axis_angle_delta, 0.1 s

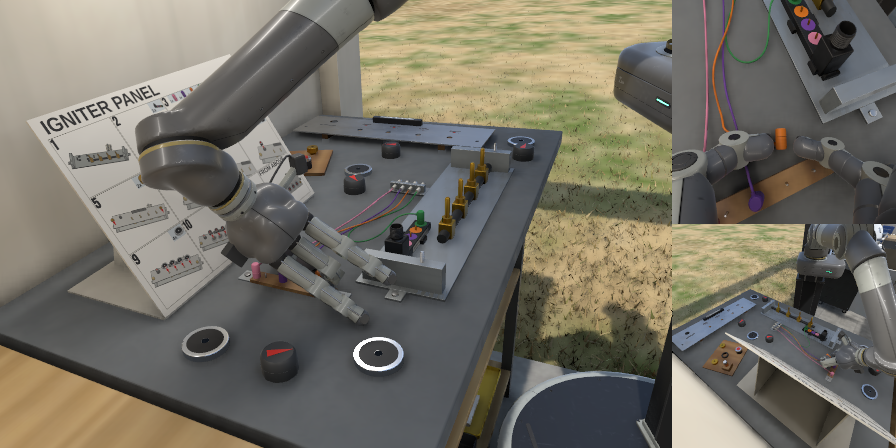R 621 132 12, -49 -34 -80, -65 76 8, 19, tips 0 -22 158, 30 125 157, 0 19 160, -30 121 161. Base. Camera 538 795 428, 8 -89 -46, -100 -5 -8

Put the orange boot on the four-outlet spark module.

position: 0.0 0.0 -0.3; rotation: -0.01 -0.99 -0.13 0.1; gripper: 1.9; thumb: 0.0 0.0 0.0; index: 0.0 0.0 0.0; middle: 0.0 0.0 0.0; ring: 0.0 0.3 -0.2
